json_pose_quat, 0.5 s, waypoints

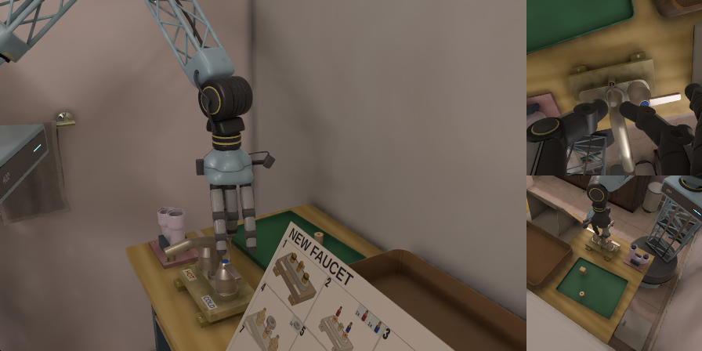R 632 -103 974, -1 -4 -100, 10 -99 4, 14, tips 0 -20 176, 30 96 176, 0 17 178, -30 98 175. Camera 597 -1047 1453, 11 93 -36, 99 -12 -1
{"arm": {"position": [0.632, -0.103, 0.974], "rotation": [0.018, 0.999, 0.051, -0.007], "gripper": 0.014, "thumb": [0.000, -0.020, 0.176], "index": [0.030, 0.096, 0.176], "middle": [0.000, 0.017, 0.178], "ring": [-0.030, 0.098, 0.175]}}

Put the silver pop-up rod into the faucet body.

{"arm": {"position": [0.584, -0.096, 1.054], "rotation": [-0.002, 0.999, 0.051, -0.003], "gripper": 0.055, "thumb": [0.000, -0.042, 0.176], "index": [0.030, 0.123, 0.158], "middle": [0.000, 0.039, 0.178], "ring": [-0.030, 0.123, 0.158]}}
